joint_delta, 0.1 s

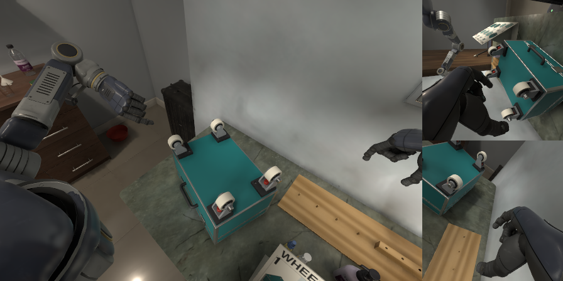R joints 61 75 -58 87 94 -90 -34, 500 -276 361, 0 0 -100, 55 84 0, 48, tips 15 4 124, 15 90 125, 6 44 74, -10 40 66, -21 39 59. L joints 72 79 -64 61 125 -111 -143, 463 388 363, 54 -46 -71, 65 76 0, 48, tips 16 -4 125, 15 -90 126, 6 -44 74, -10 -40 66, -21 -39 60. Torso joints 629. Base. Camera 108 29 739, 63 24 -74, 36 -93 0

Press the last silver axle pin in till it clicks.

done
